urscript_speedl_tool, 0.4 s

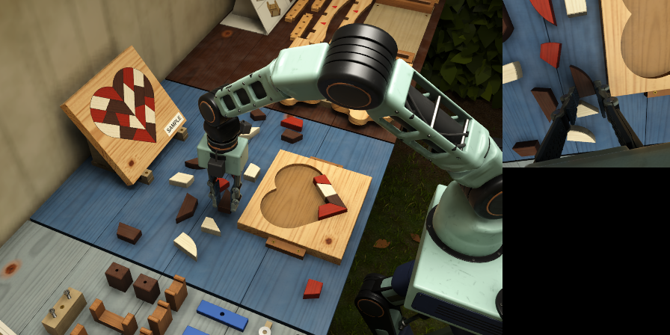R -54 881 762, 0 100 0, 95 0 -31, 31. Base. Camera 1735, 1 71 70, 100 -1 0

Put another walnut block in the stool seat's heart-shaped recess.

speedl(in_tool([0.077, 0.080, -0.070, 0.01, 0.00, -0.29]), a=5)
rq_move(209)
set_base([0.000, 0.000, 0.000])
